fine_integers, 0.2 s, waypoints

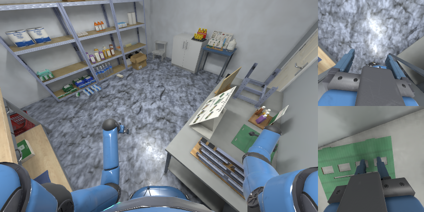R 379 -722 823, -26 -23 -94, -67 74 0, 34. L 504 294 883, 34 7 -94, 1 -100 -7, 94. Base. Camera 110 1 1601, 68 1 -74, 1 -100 0
37908,-72222,82284,10074,-26203,1742,3419,50415,29358,88297,-30303,2,-5257,9400,0,0,0

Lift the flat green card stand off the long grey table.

37923,-72229,81548,10106,-26199,1758,3419,50429,29336,88296,-30302,1,-5260,9400,5,0,2
